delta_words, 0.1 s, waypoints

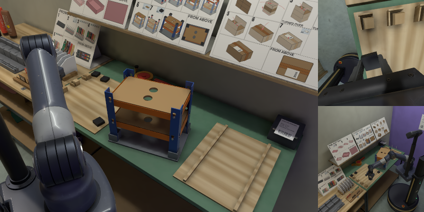R -489 726 1026, 1 100 1, 46 -1 89, 40. Base. Camera 817, 1 62 79, 100 -2 0

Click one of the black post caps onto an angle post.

R right 40 up 30 near 30 tipnear 1 close 10 B500500500
